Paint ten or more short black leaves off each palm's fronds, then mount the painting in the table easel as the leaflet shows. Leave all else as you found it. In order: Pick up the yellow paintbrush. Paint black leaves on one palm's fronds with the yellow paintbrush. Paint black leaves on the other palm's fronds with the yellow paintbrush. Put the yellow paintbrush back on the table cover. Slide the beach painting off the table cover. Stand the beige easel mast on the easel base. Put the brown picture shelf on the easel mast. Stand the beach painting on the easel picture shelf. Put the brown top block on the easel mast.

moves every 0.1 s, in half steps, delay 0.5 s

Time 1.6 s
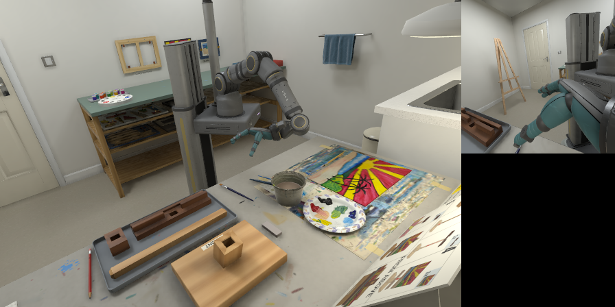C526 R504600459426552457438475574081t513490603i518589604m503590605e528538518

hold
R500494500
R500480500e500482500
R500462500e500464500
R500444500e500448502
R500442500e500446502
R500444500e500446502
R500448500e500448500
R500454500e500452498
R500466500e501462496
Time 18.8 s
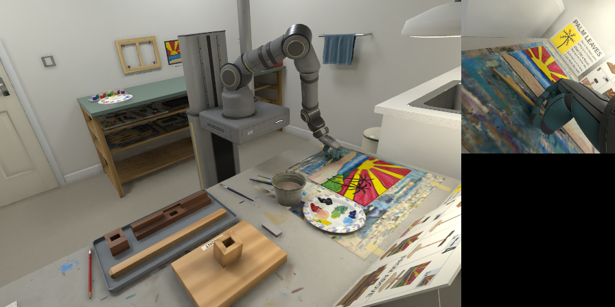C526 R596637486500600500565500424000t515532590i516546592m505537557e556519480

R488482470502490501500
R478482445500482500500
R469482422501476498500
R463480404501470498500e432472444
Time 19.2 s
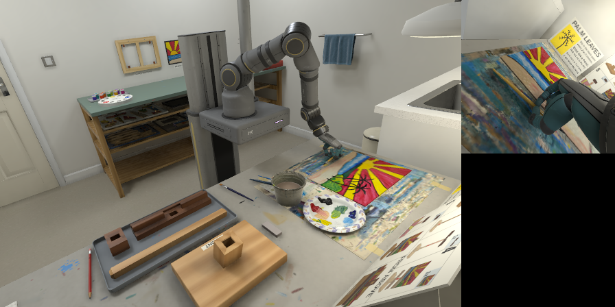C526 R596635485500600500565500424000t515532590i516546592m505537554e555516480

R456480394502466501500e421476439
R455484391500466500500
R454488390500466500500
R455494391501466498500
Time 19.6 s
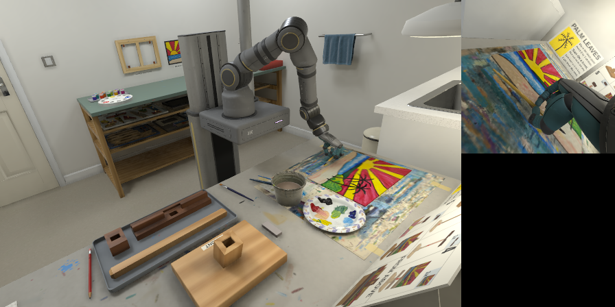C526 R593631477500600500572500430000t515532590i516546592m505538553e549512476

R456496389501464498500
R457498392501464498500
R457500397500466500500
R465506413500472500500
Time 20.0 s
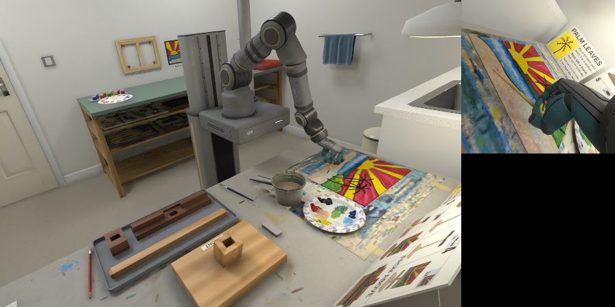C526 R586629458500600501585500447000t515532590i516546592m505538553e535508465

R473514433500480500500
R485522462
R493526483
R499524497
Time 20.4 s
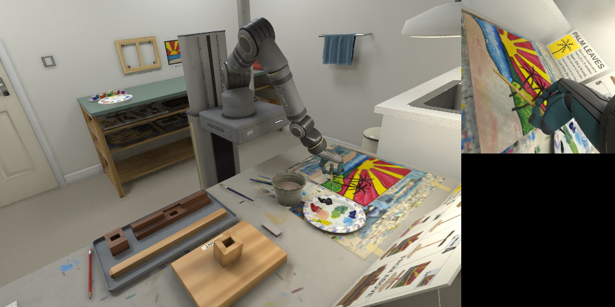C526 R578628439500600501594500467000t515532590i516546592m505538553e515513454

R500520500
hold
Rt501503499i501496498
Rt500501500i500499500
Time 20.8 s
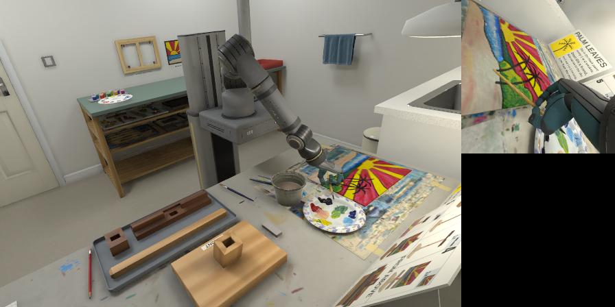C526 R574632430500600501597500475000t515532590i516546592m505538553e505522449

Rt500499500i500501500
R500500500t500498500i500502500
Rt500497500i500502500
Rt500497500i500503500
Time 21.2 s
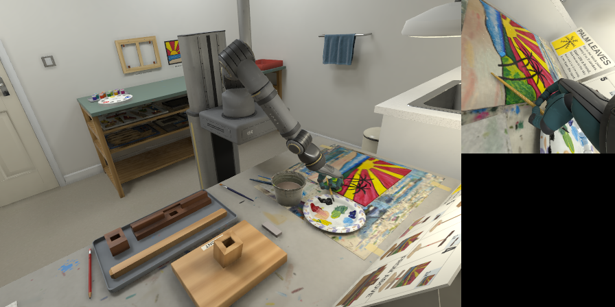C526 R574634430500600501597500475000t515532590i516546592m505538553e505524448

Rt500496500i499505500m500500501
Rm500499505
Rm500500505
R500500500500498500500m500500505
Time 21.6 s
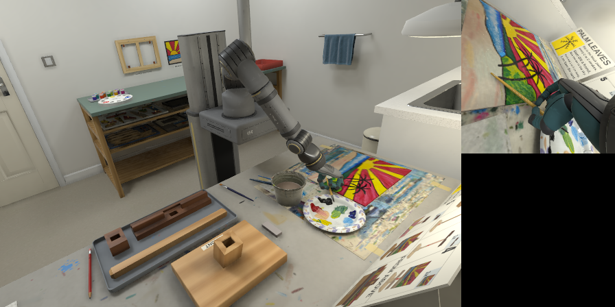C526 R574634430500600501597500475000t515531590i516548592m505538553e505524448

Rm500500505
hold
R500498500
hold
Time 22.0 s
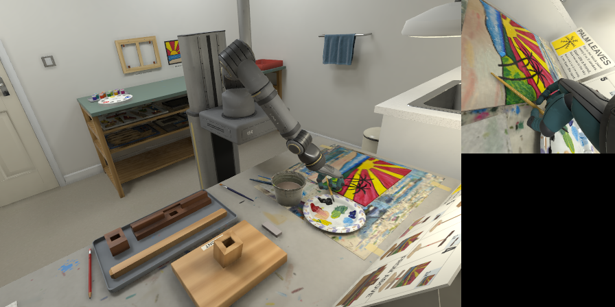C526 R574634430500600501597500475005t515527590i515552592m505537557e505524448

Rm500500501
hold
R500498500
R500490500
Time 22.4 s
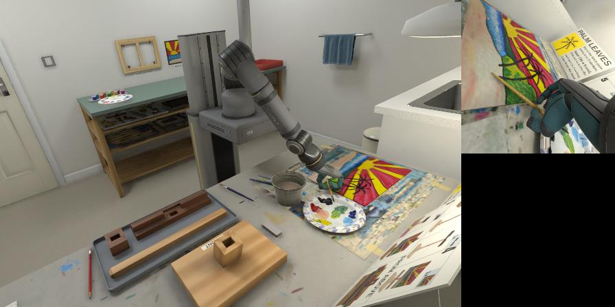C526 R574634430500600501597500476006t515526590i515553592m505537562e505524448

R500480500497500501500
R500476500490500502500
R501478503482500505500
R502478505474500507500
R500476504467500508500
R500476504464500509500
R500476504464500509500
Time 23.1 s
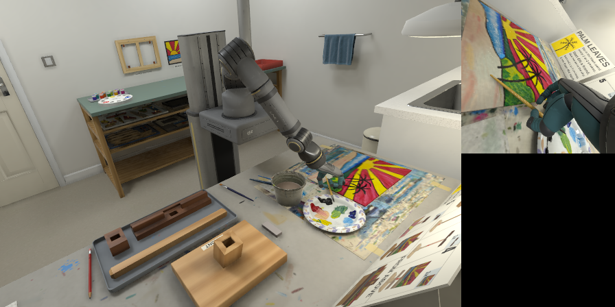C526 R574632430500600499597500476006t515527590i515553592m505537562e506521449

R501482503472500506500
R500488500479500505500
R498494499
hold
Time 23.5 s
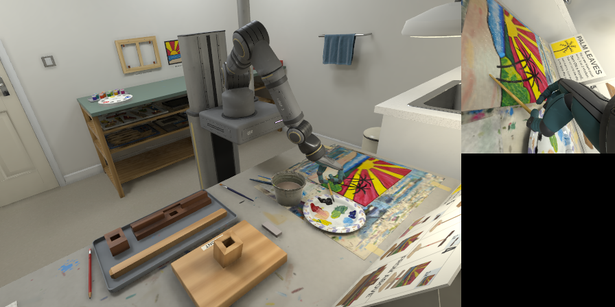C526 R574628431495598481597500476006t515527590i515553592m505537562e520510457

hold
hold
hold
hold
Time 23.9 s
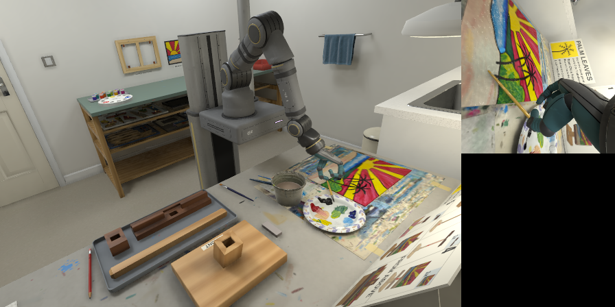C526 R575625431492594467597500476006t515527590i515553592m505537562e529506463

hold
R500502500
hold
R500500500
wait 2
Rt500499501i500501501
Rt500493507i499508508m499500507
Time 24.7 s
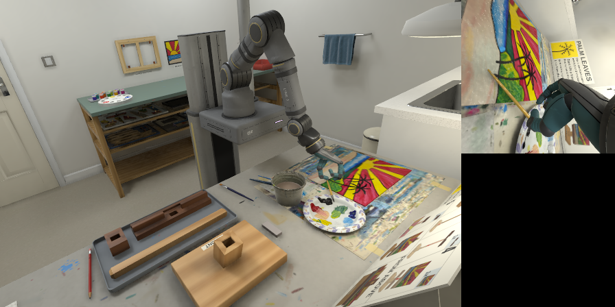C526 R574625431492594467597500476006t515527590i515553592m505537562e529506463

Rt500480514i499521513m498512529
Rt499471513i501531511m498531540
Rt500473508i502527504m498549535
Rt499481501i504514500m499539518
Rt499489498i503506498m500525503
Rm501512499
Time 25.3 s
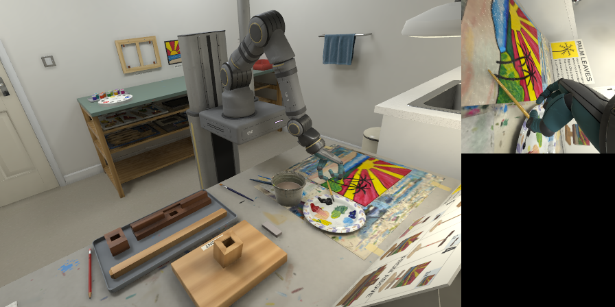C526 R574625431492594467597500476016t515520597i514561600m505537571e529506463

hold
hold
Rm500502500
hold
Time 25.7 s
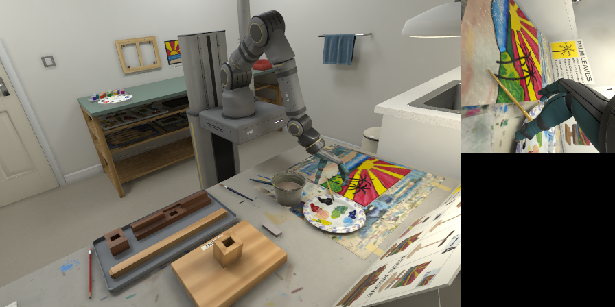C526 R574625431492594467597500476079t514492604i517586605m503582606e529506463

hold
hold
hold
hold
hold
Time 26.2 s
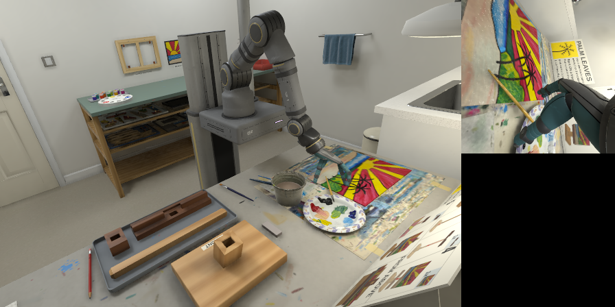C526 R574625431492594467597500476081t513489603i517586605m504589605e529506463

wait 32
R499502502493500501500t500507501i500498500m500498500
R499502502485500504500t500513501i500492500m500492500
R501502503478500505500t500516501i500488500m500488500
R499502502475500506500t499514500m500488500
R499504502475500506500t499513500i500491499m500488500e532510516
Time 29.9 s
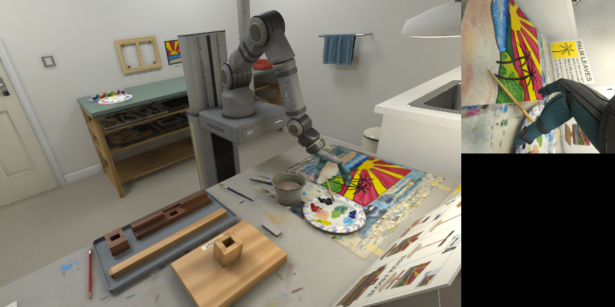C526 R574625431492594467597500476081t513489603i518588605m504590605e529506463

R499504502477500506500t500514500i500489500m500488500
R499504502477500506500t500515500i500487500m500488500
R501504503477500506500t500512500i500487500m500488500
R501504503477500506500t500510500i500488500m500488500
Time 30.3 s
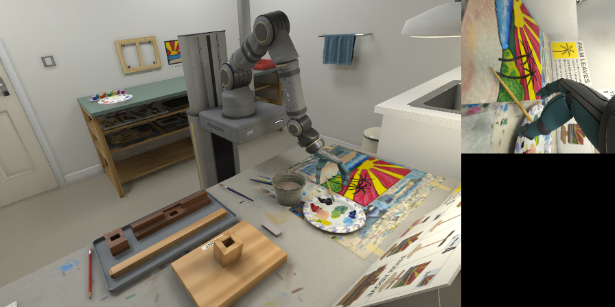C526 R574625431490590457597500476061t513504604i517576605m504579605e535507466

R501504503478500505500t500502500i500490500m500488500
R499504502478500505500t500502500i500496500m500495500
R499504502477498506500t500502500i500496500m500495500
R499504502477498506500t500503499m500500499
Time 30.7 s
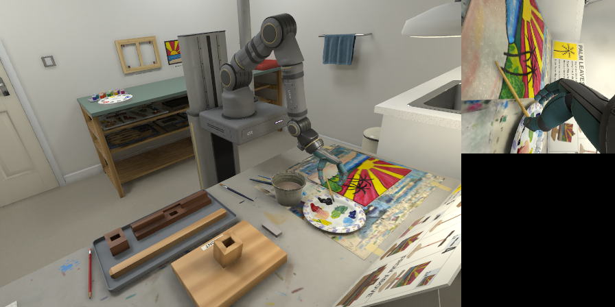C526 R574626431486582444597500476032t513520604i517563605m504565605e540509469

R499504502477500506500t500501500i500498500m500498500
R499504502478500505500t500501500
R501504503478500505500t500505499i500497499m500497500
R501504503478498505500t501500500i500499500m499500500
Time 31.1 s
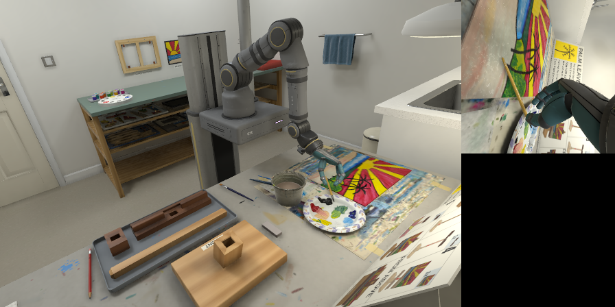C526 R574627431484573433597500476019t513524604i517555605m504555605e546513471

R499506502478500505500t500500501i501500500m500499500
R498508499485500504500t500498501
R499510497i500501500
R501514498
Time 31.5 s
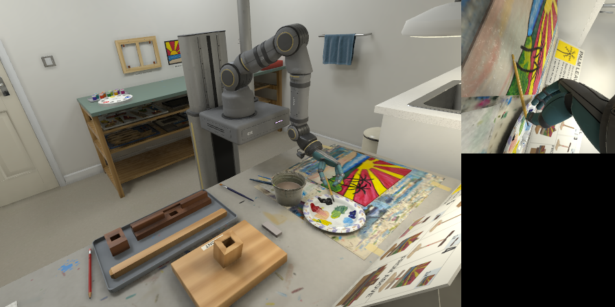C526 R574627431482562424597500477014t513526604i517552605m504553605e551517473

R500516500
R500516500
R498514499
R498512499
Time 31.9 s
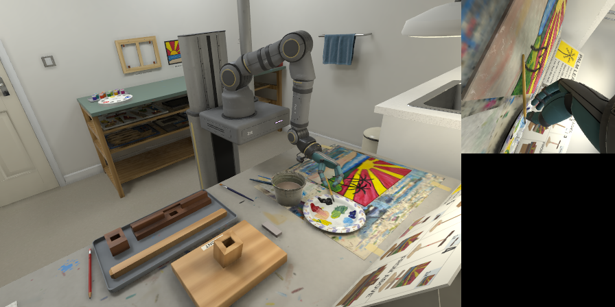C526 R574628431481553418597500477014t513526605i518552605m504553605e554522475

R498512499
R500508500
R500506500
hold
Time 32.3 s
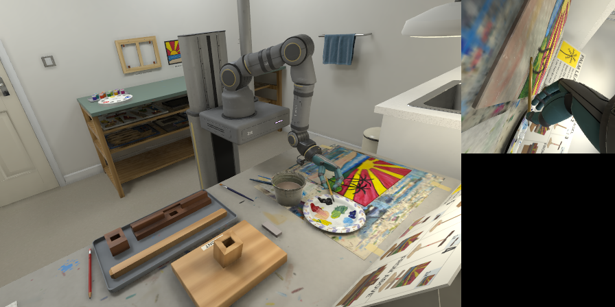C526 R575631431481553418597500477014t513526605i518552605m504552605e555525474

hold
hold
Rt500504500i500498500m500497500
Rt500506500i500496500m500495500
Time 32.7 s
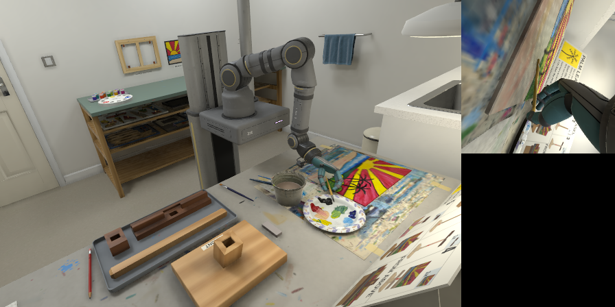C526 R574633431481553418597500477014t513526605i518552605m504552605e556527474

Rt500506500m500495500
Rt500506500i500496500m500495500
Rt500506500i500496500m500495500
Rt500503500i500496501m500499500
Rt500500499i500495500
Rt500504499m500498499
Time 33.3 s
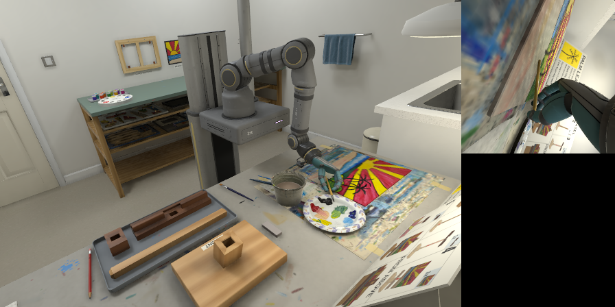C526 R574633431481553418597500477006t513530605i518549605m504549605e556527474

Rt500509497i500497498m500496498
Rt500511497
Rt500509498i500500499
Rt500507498i500499499m500496499
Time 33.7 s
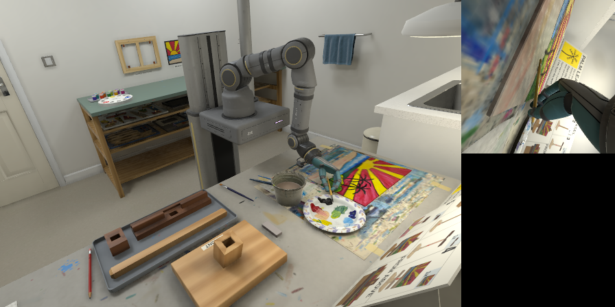C526 R574633431481553418597500477002t513532605i518546606m504547606e556527474

Ri500498499
hold
hold
hold
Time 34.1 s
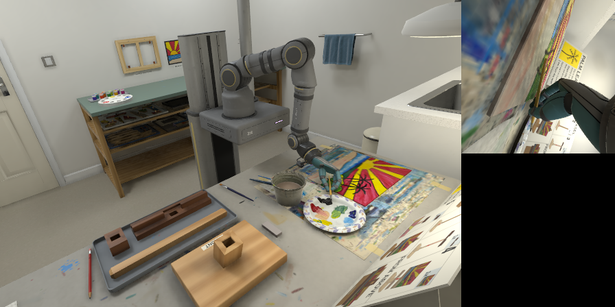C526 R574633431481553418597500477000t513535605i518545605m503547606e556527474

R498488499
R499472497
R499452497503502499500
R502440496505506498500t498505498
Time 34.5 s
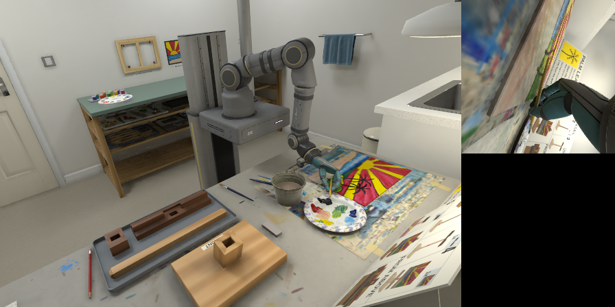C526 R574633431481553418597500477000t514535605i518546605m503547606e556527474

R507446495512512493500
R511462492521518490500
R512476488526522488500
R512482488529526487500
